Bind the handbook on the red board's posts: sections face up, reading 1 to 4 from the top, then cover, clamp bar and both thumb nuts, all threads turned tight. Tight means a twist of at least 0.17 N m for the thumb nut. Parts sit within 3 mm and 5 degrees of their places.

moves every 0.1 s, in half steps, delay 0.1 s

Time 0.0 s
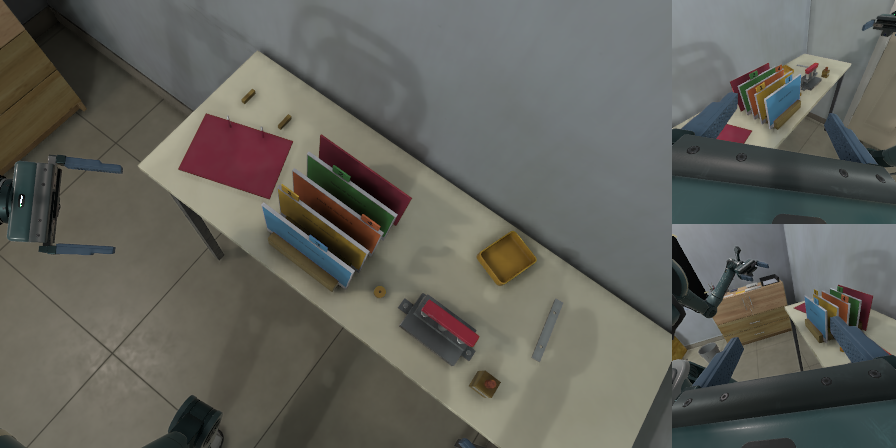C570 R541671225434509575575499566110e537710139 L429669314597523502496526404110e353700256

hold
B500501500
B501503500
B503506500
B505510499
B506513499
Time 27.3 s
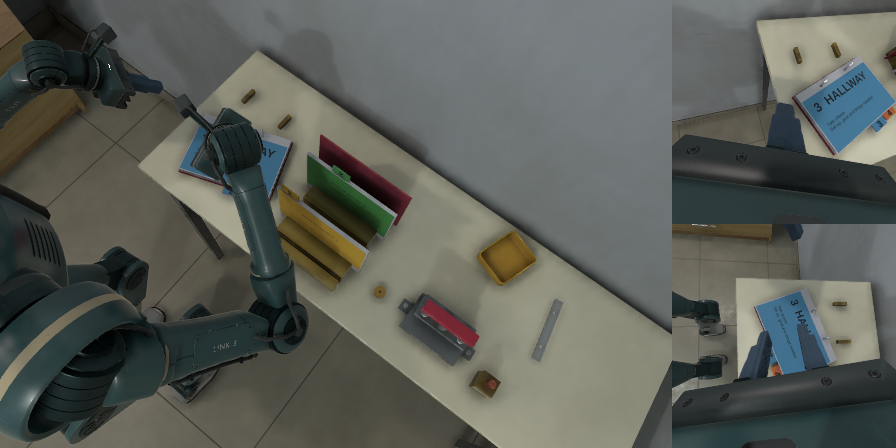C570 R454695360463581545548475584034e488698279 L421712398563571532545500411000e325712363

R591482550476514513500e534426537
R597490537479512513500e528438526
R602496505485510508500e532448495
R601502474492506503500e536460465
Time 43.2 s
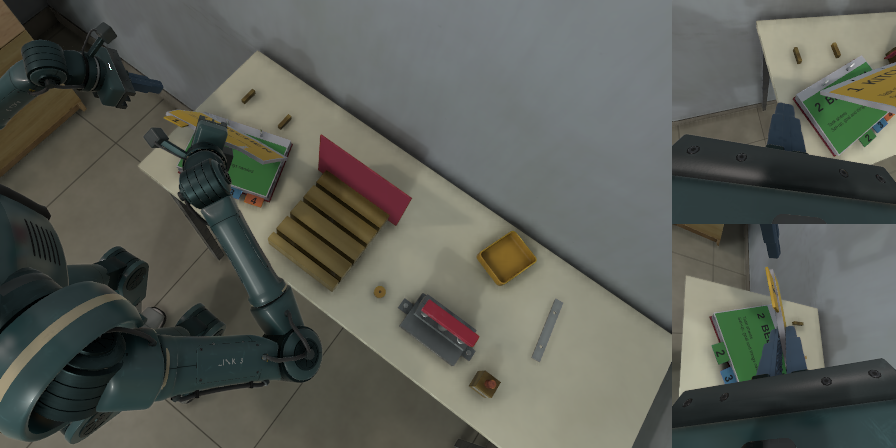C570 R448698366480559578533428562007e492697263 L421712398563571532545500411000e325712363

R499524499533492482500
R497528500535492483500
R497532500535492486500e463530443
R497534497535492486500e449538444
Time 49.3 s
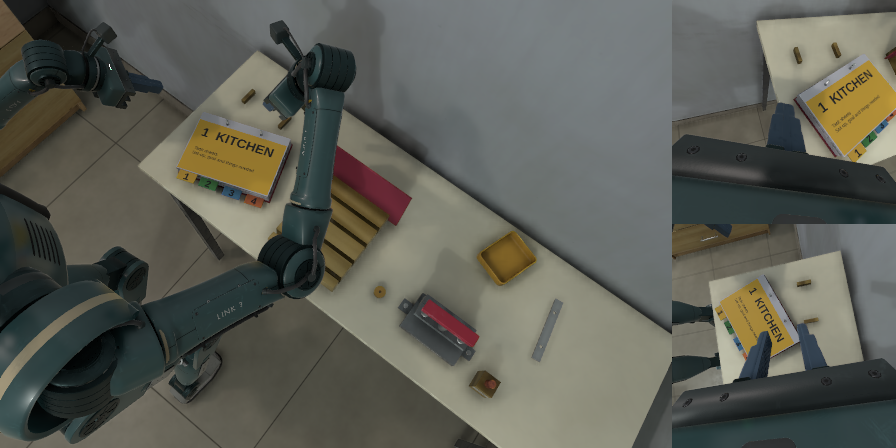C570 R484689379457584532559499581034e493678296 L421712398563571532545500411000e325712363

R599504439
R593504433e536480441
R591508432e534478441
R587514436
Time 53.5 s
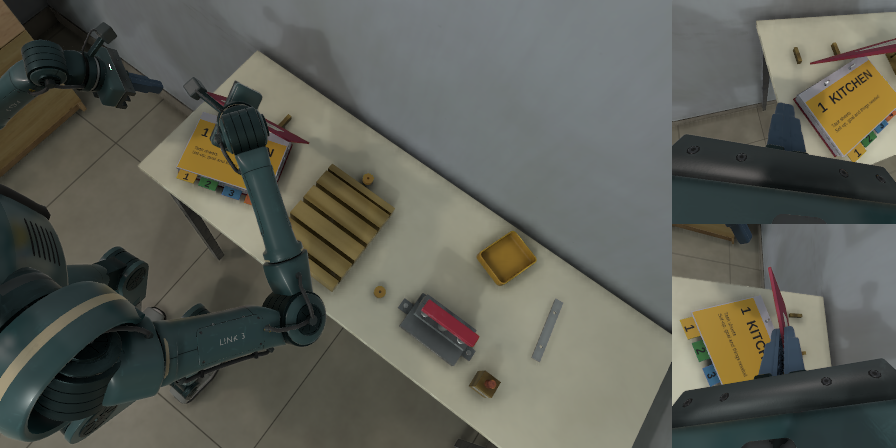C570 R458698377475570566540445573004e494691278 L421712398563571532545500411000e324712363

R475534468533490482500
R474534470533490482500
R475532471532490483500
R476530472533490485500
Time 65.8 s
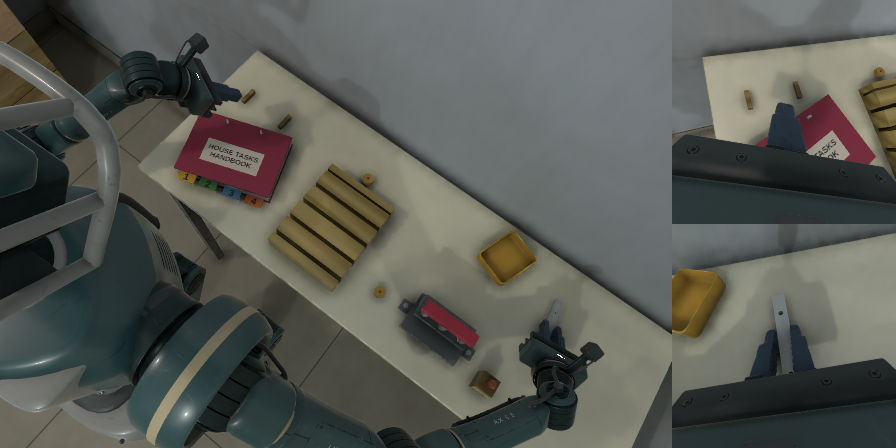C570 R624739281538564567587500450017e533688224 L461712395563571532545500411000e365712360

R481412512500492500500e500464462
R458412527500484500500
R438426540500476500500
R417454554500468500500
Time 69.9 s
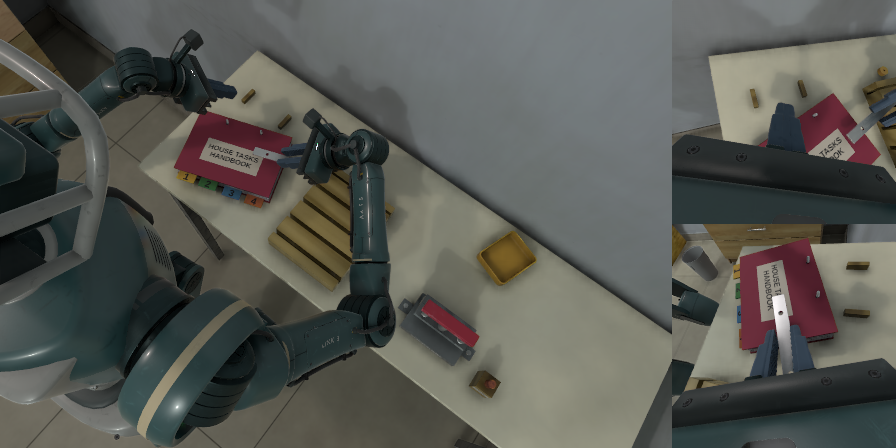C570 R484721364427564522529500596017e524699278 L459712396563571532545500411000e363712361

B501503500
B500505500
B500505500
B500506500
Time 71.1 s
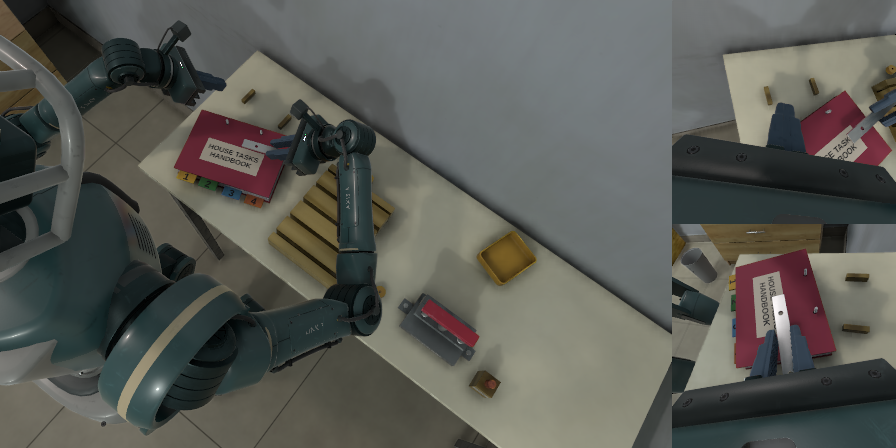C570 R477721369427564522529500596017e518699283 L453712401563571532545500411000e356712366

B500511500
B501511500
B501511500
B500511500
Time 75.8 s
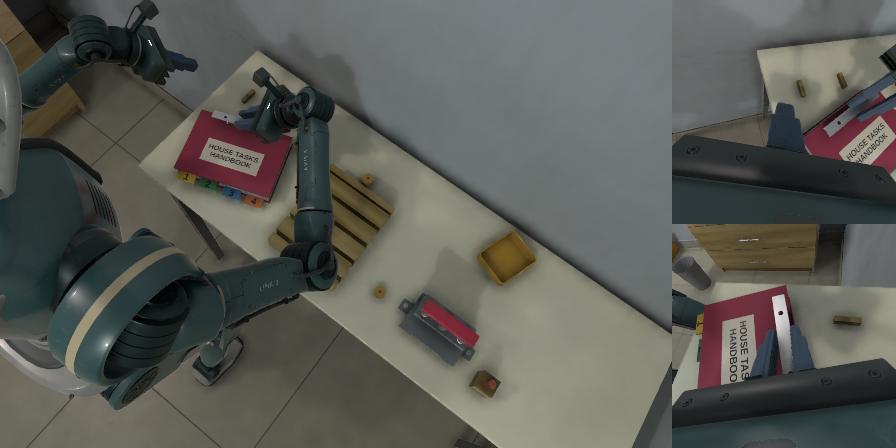C570 R459725388427564523530500595017e499699301 L437712412563571532545500411000e341712377

hold
R503502500
R504504498
R503506500
R500508500
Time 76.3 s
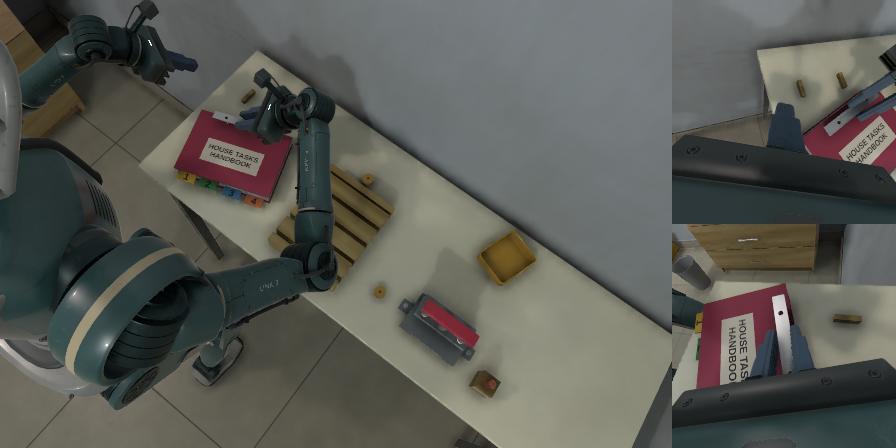C570 R460726388427564523530500595017e499699301 L437712412563571532545500411000e341712377

R500508500
R500508500
hold
hold
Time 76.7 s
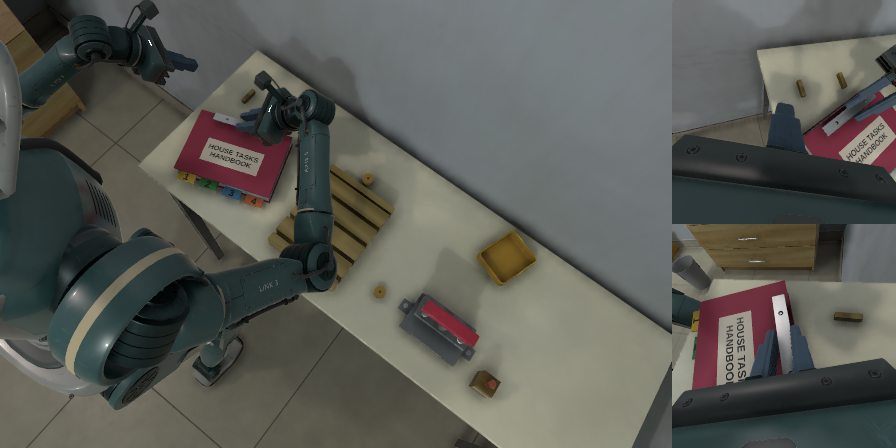C570 R460728388427564523530500595017e499700301 L437712412563571532545500411000e341712377

hold
R500504500
R500510500
R500512500
R500510500
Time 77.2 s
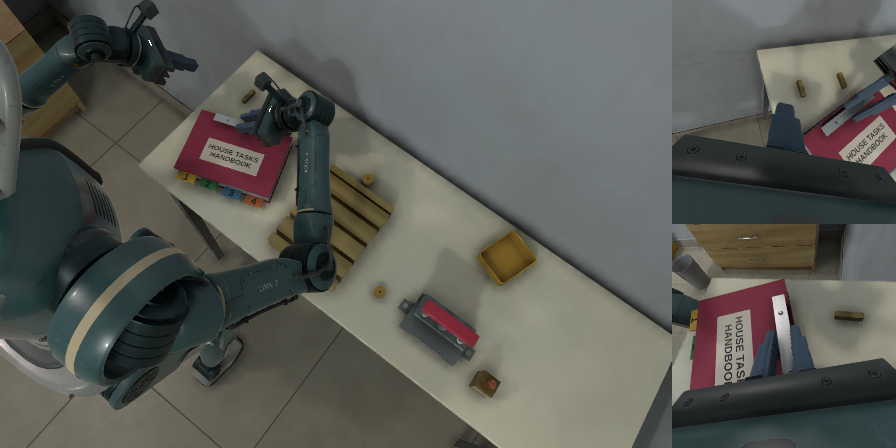C570 R460729388427564523530500595017e499700301 L437712412563571532545500411000e341712377

R500506500
hold
hold
R500500500500502500511
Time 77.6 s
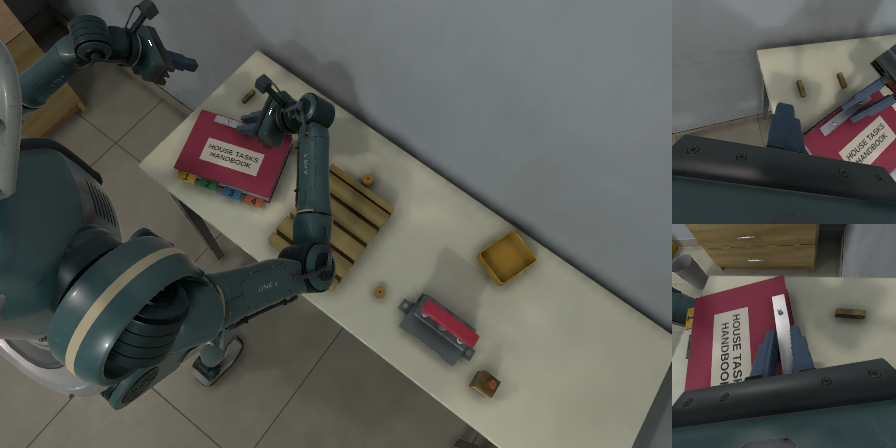C570 R460730388427564523530500595017e499700301 L437712412563571532545500411000e341712377

hold
hold
hold
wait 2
R501480499500500500514
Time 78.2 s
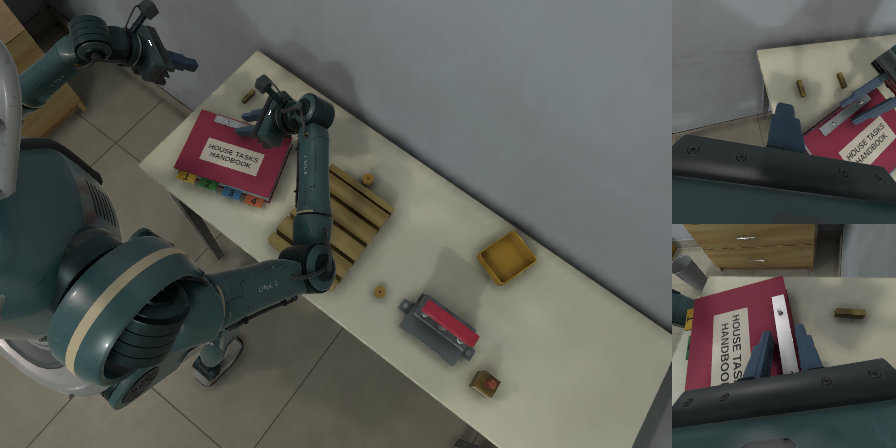C570 R460730388427564523531500595028e499701300 L437712412563571532545500411000e341712377

R504462496500502500500
R518450484500512500500
R533452468497522500500
R547466453497530500500
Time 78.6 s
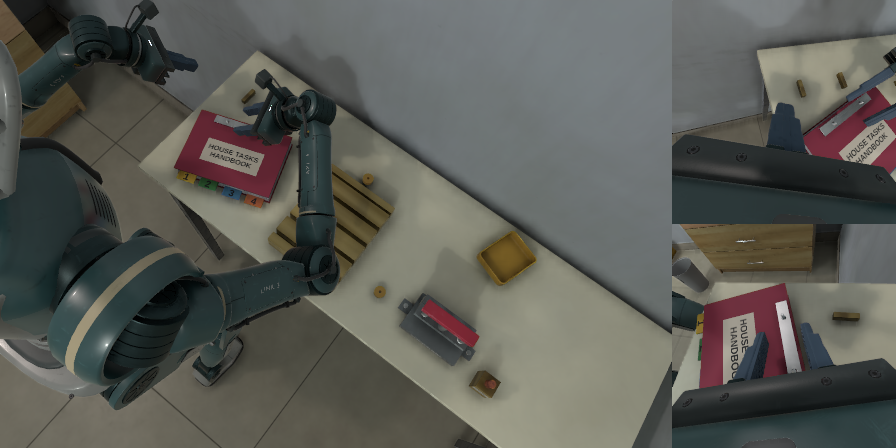C570 R461724387428564526534500594042e501699298 L437712412563571532545500411000e341712377

R555484447497534500500
R559496446497536500500e520504406
R561500447497538500500
R561500447496538499500
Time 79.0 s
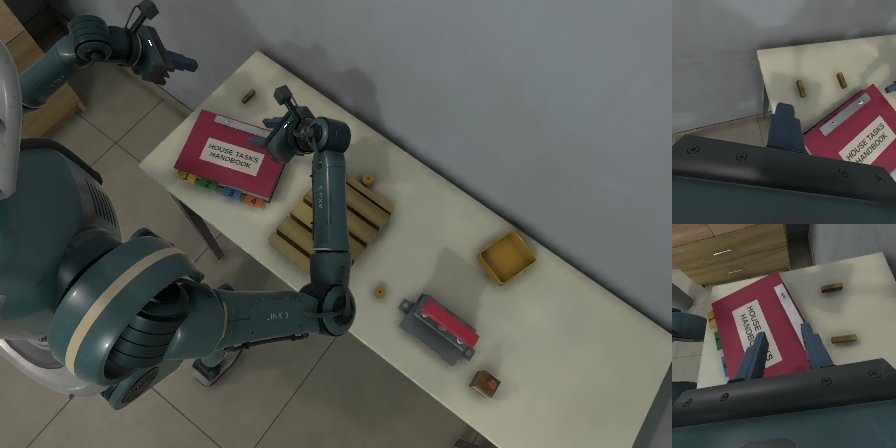C570 R473719376436565541556502583042e507699280 L437712412563571532545500411000e341712377

R561500447496536499500
R559500446497536500500
R561502444499536499500
R563502444497538497500
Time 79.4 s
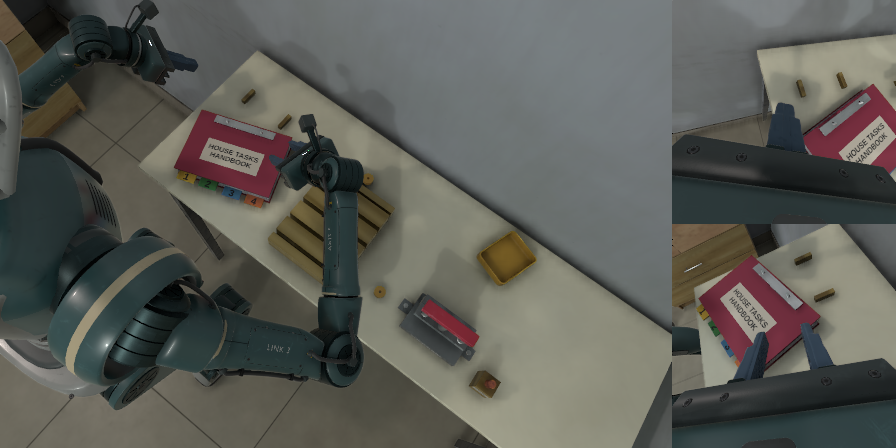C570 R485719365450567555576503565042e510696261 L437712412563571532545500411000e341712377

R563502444496538499500
R561502444497536500500e498454421
R561502444497536500500e496448422
R561500444497538500500e496438428
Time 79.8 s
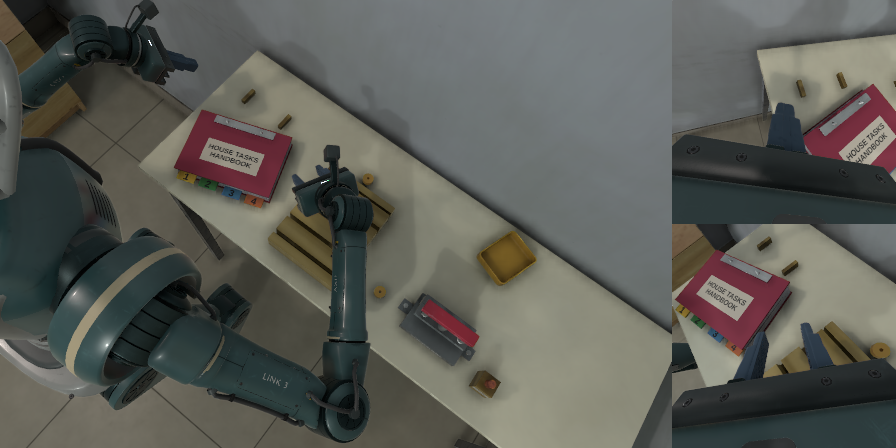C570 R499719353468569565591504541042e510687242 L437712412563571532545500411000e341712377

R559500443496538499500e497430434
R556500443496536499500e488442440
R555502442497536497500e467482444
R556502440497536500500e450514448
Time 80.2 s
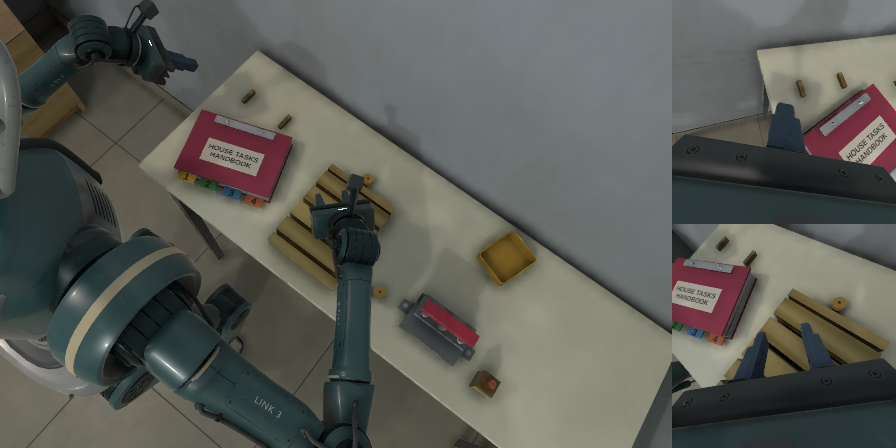C570 R511719341487570570599504515042e509674228 L437712412563571532545500411000e341712377

R556502437497538500500
R555502436496538499500
R550504435496538499500
R546504433496538499500
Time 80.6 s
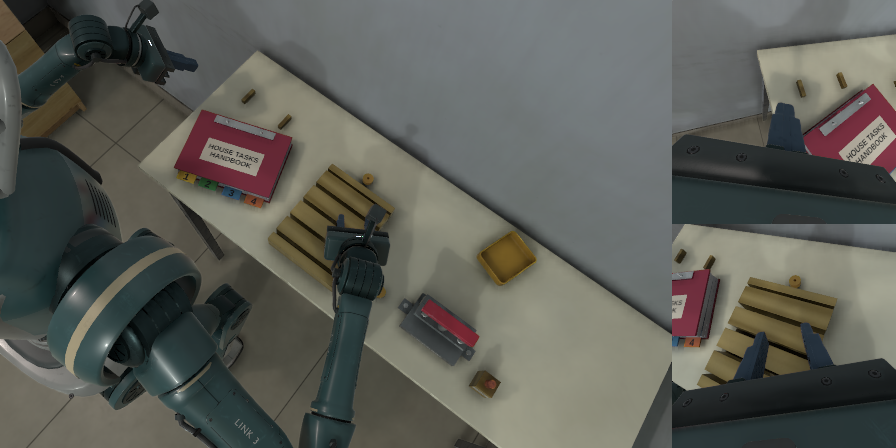C570 R523719328506572569599503488042e498678218 L437712412563571532545500411000e341712377

R540504431496538499500
R533504430496538499500
R528508430496536499500
R526518434497534500500e443518479
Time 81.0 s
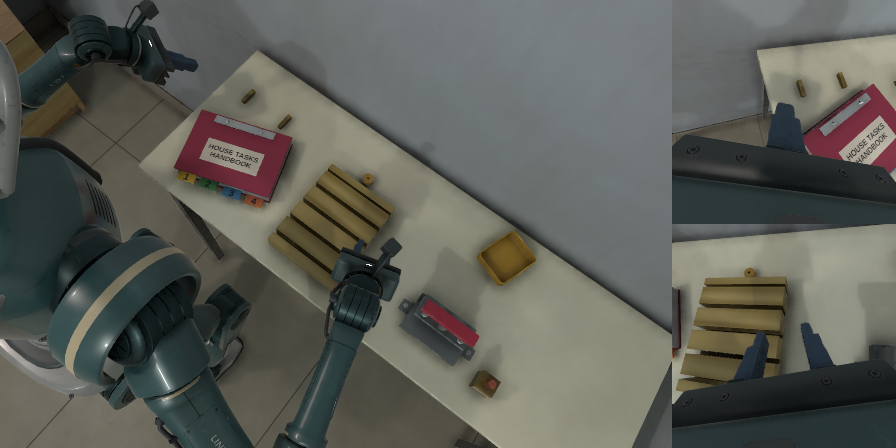C570 R531720313525573563592502461042e484683212 L437712412563571532545500411000e341712377

R524530443499532499500e450516486
R519536460499522499500e464516494
R512534478499512499500
R507522493
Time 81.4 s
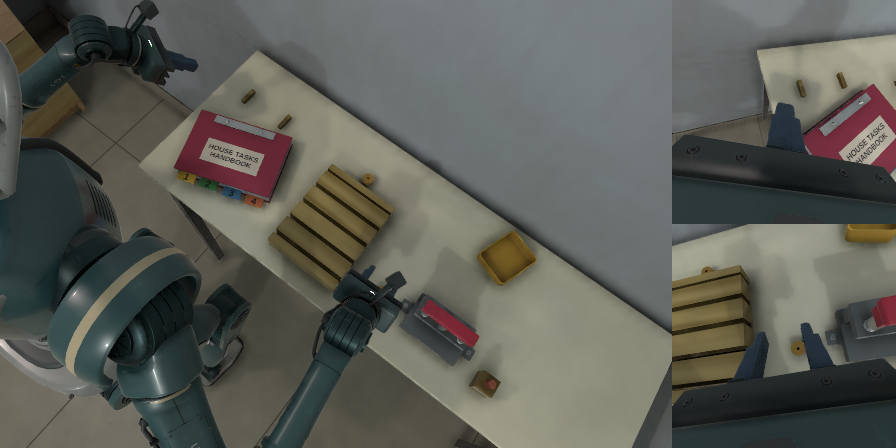C570 R536725301539574555582500442042e474687209 L437712412563571532545500411000e341712377

hold
R500500500
hold
R500502500
R503516497
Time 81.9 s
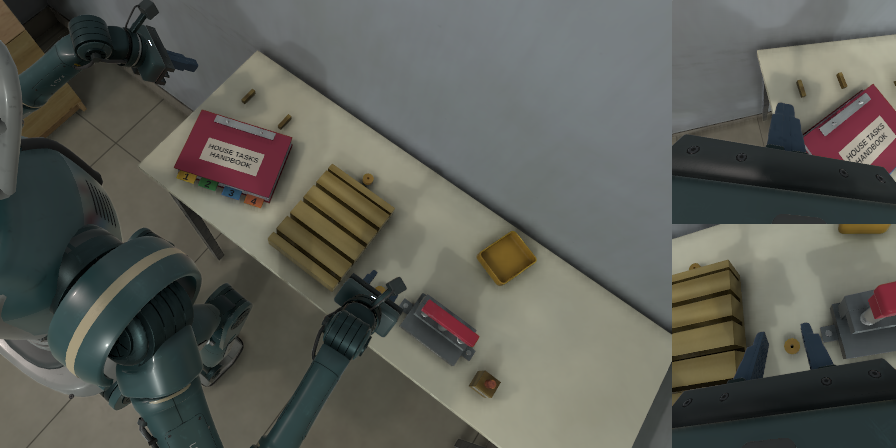C570 R537728300540574554580500440042e473688209 L437712412563571532545500411000e341712377

R504530493
R503540494
R501540496
R501536499
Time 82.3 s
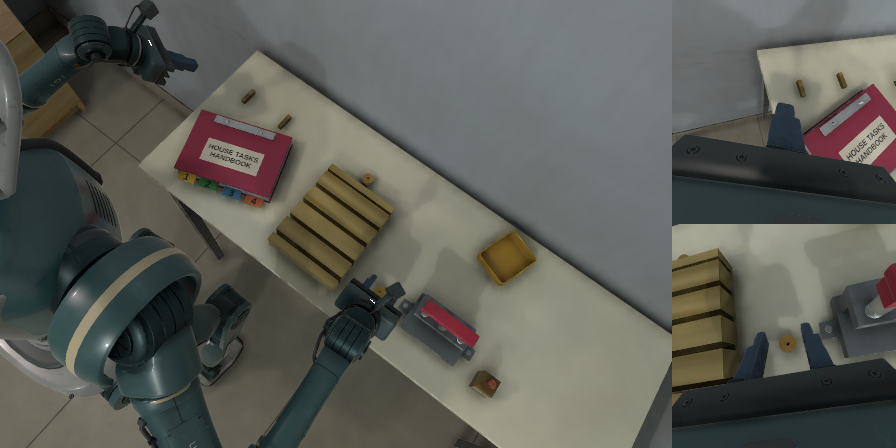C570 R537734299540574554580500441042e471689209 L437712412563571532545500411000e341712377

R500528500
R500516500
hold
hold
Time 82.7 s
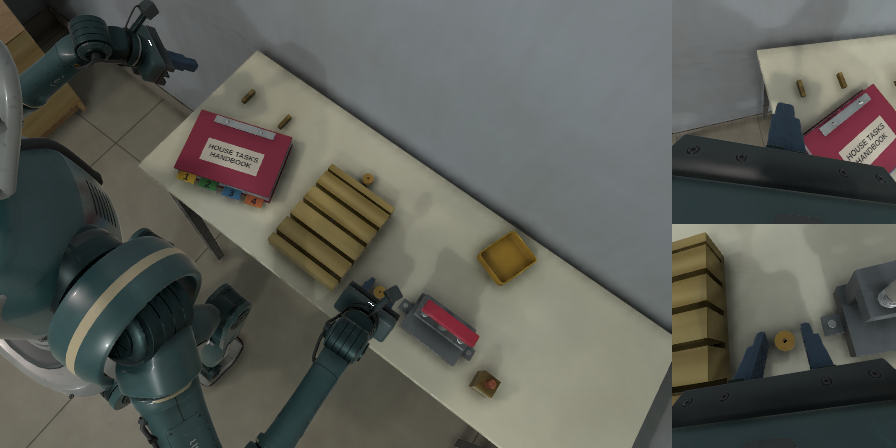C570 R537739299540574554580500441042e470691210 L437712412563571532545500411000e341712377

R500500500500500500460
R500500500500500500460
R500500500500500500462
hold
hold
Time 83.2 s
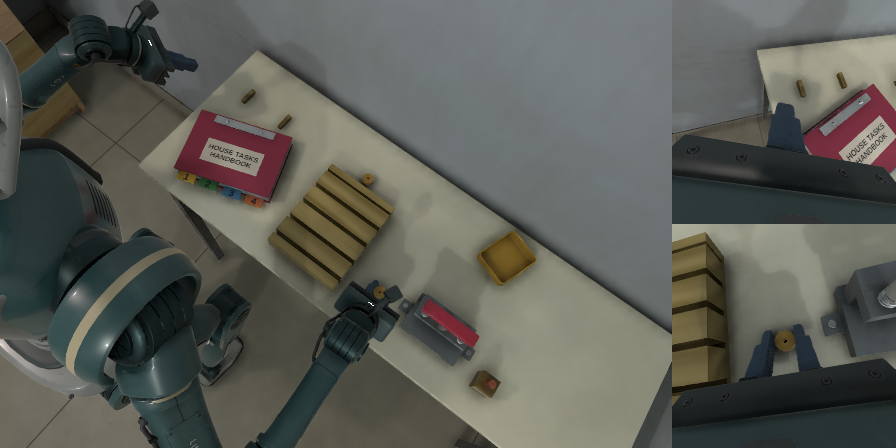C570 R537739299540574554580500441025e470691210 L437712412563571532545500411000e341712377

hold
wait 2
R500482500 L487500493
R499460501 L470498485
R493434507500496500500e517474491 L454496479
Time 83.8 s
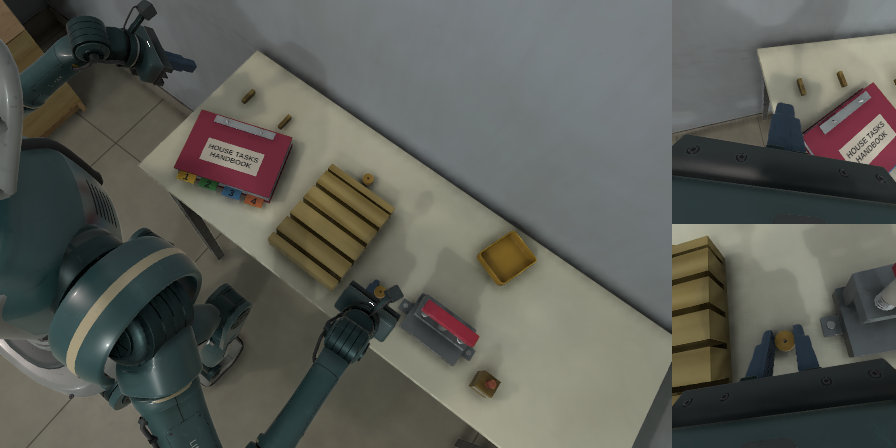C570 R537737299540574554580500441024e470691210 L436712411563571532545500411000e340712377

R486420517500492500500e528468491 L447498475500498500500
R479426546500480500500 L454498479
R473446573500470500500 L467500485
R473468590500464500500 L484500493
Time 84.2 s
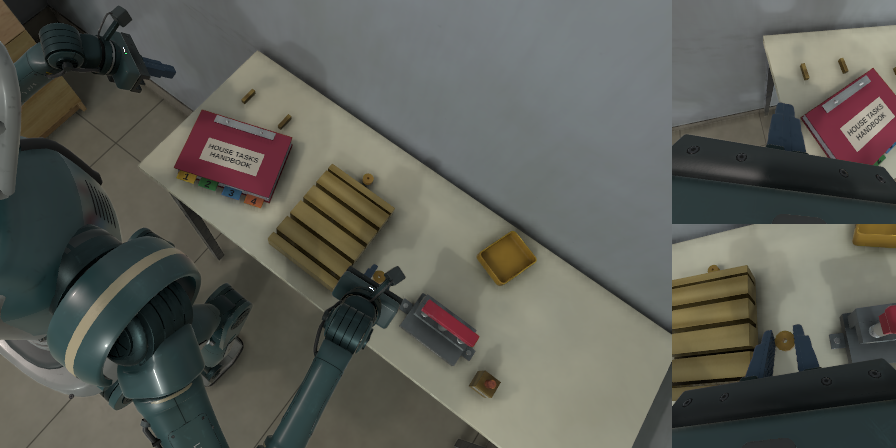C570 R534722306534574558586500449024e476686209 L426711407563571533546500411000e330711373

R475486594500462500500
R472496594500462500500
R467498590500462500500 L500500500
R457500583500464500500
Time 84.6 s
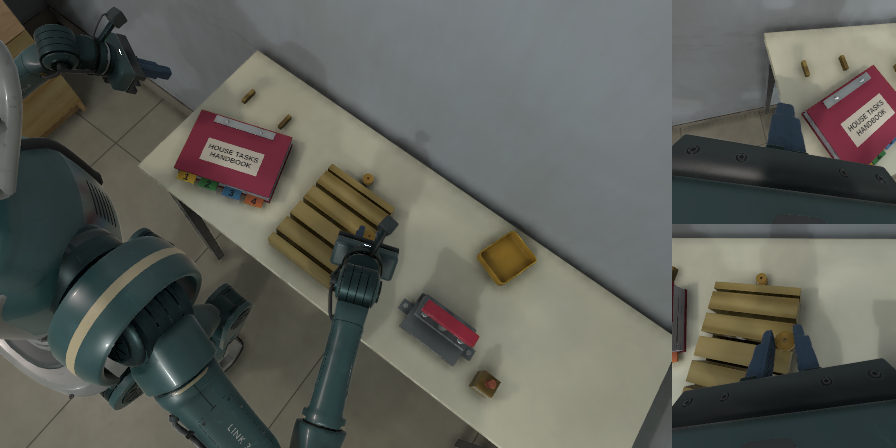C570 R528719326518575564597500474024e495680217 L424711406563571532546500411000e328711372

R451500575500464500500
R448500570500466500500e548492556
R443500567501466501500e523538560
R433500569501464501500e509566566
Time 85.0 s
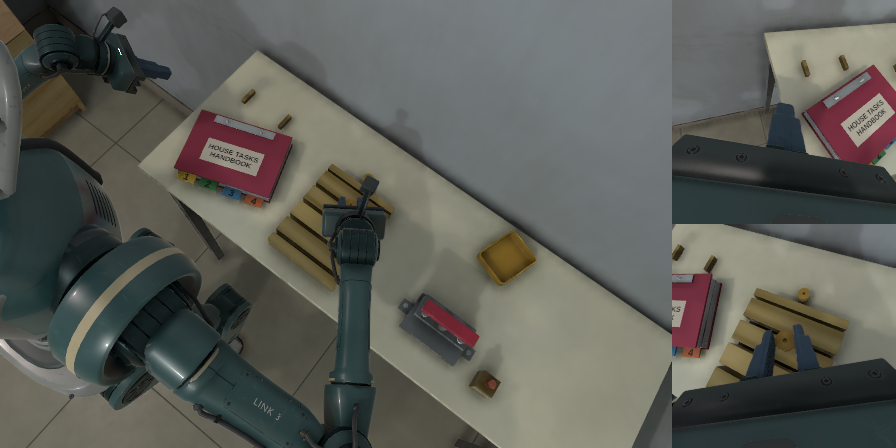C570 R518719341501575566600500499024e510673229 L424711406563571532546500411000e328711372

R424500569501462501500
R420500568500462500500
R419500566500462500500
R416500563500462500500
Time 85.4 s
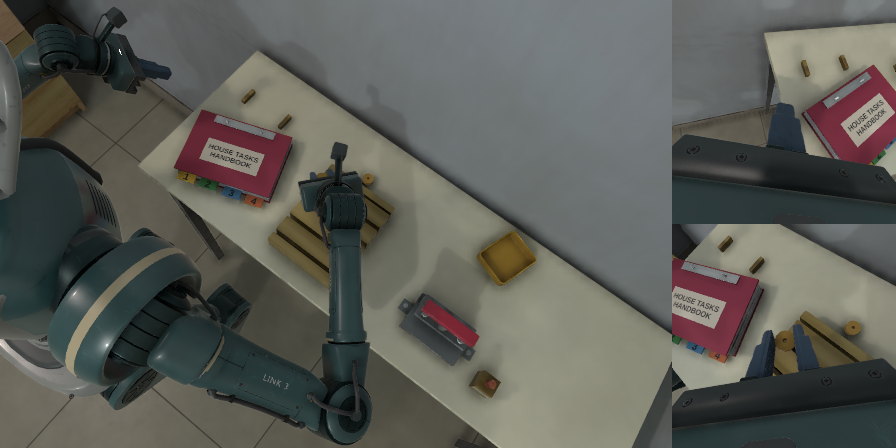C570 R502719356482575564596500527024e511687244 L424711406563571532546500411000e328711372

R414500559500462500500
R411498559500462500500
R411498559501462501500
R410500558501462501500
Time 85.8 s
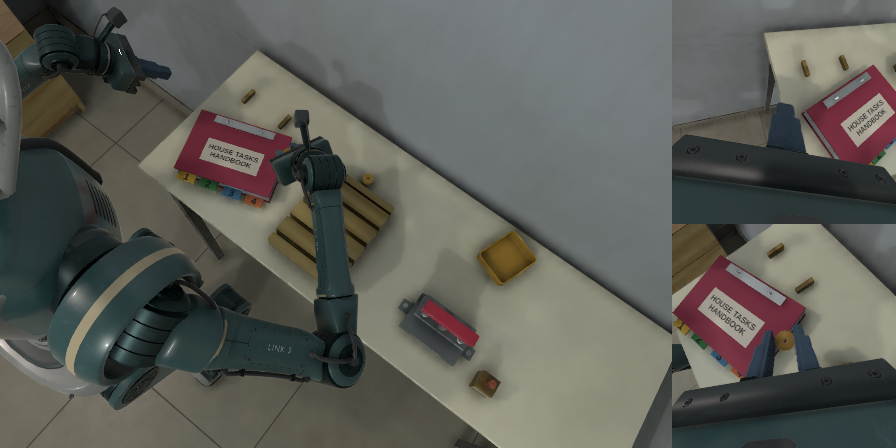C570 R484719369465575557585500553024e510696263 L424711406563571532546500411000e328711372

R410500558500462500500
R413500558500464500500
R414502556500464500500
R421506552500466500500
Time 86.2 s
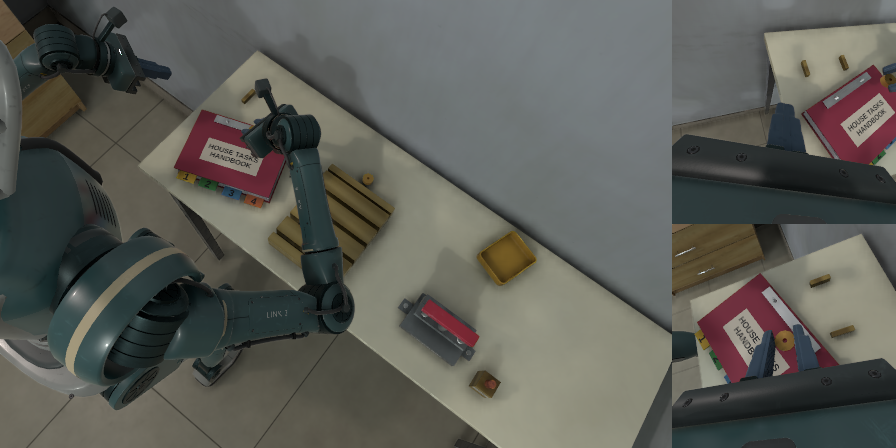C570 R465719381450574545567500574024e506699283 L424711406563571532546500411000e328711372

R428510548500470500500e463504578
R446518537500476500500
R468524525501484501500
R488520513
